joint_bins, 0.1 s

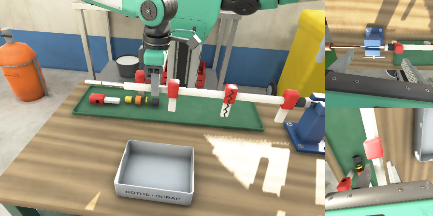R joints 102 12 -99 92 -79 83 -21, 557 43 134, 1 0 -100, 99 17 1, 36. L joints 140 71 -125 102 107 -99 28, 507 473 264, 0 0 -100, 0 -100 0, 110. Torso joints 546. Camera 1035 194 454, -76 -21 -62, -29 96 3

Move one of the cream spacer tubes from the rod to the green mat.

128 127 128 128 128 128 128 0 128 128 128 128 128 128 128 255 128
